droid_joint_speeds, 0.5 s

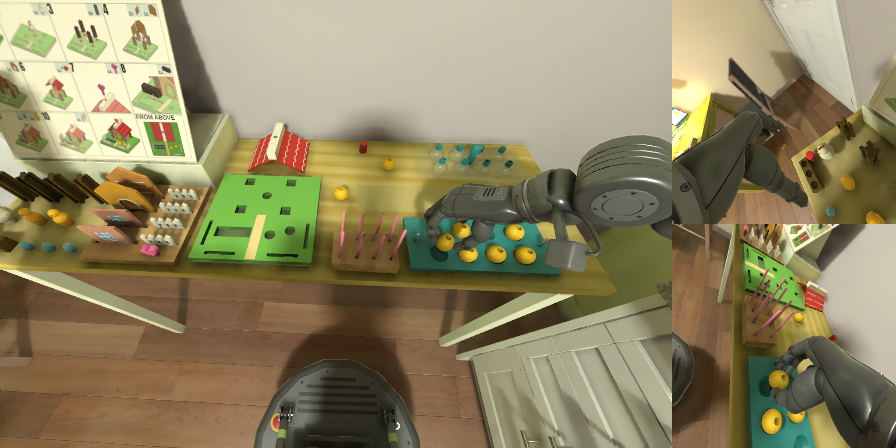R joints 109 74 -94 133 91 -54 5, 393 -190 865, 0 0 -100, 57 82 0, 25, tips 15 25 124, 24 65 125, 6 66 124, -10 41 61, -21 40 56. L joints 121 84 -91 74 51 -96 67, 416 722 957, 0 0 -100, -8 -100 0, 96, tips 15 12 123, 21 -106 124, 4 -106 125, -13 -107 122, -28 -104 102. Torso joints 168. Base. Camera 163 3 1237, 57 2 -82, 2 -100 0

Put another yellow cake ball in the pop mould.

[-0.06, 0.02, -0.03, 0.01, -0.07, 0.05, 0.00, 0.89, 0.000, 0.000, 0.000, 0.000, 0.000, 0.000, 0.000, 0.000, 0.000, 0.000, 0.000, 0.000, 0.000, 0.000, 0.000, 0.00, 0.00, 0.00, 0.00, 0.00, 0.00, 0.00, 0.00, 0.000, 0.000, 0.000, 0.000, 0.000, 0.000, 0.000, 0.000, 0.000, 0.000, 0.000, 0.000, 0.000, 0.000, 0.000, 0.000, 0.000, 0.000, 0.000]
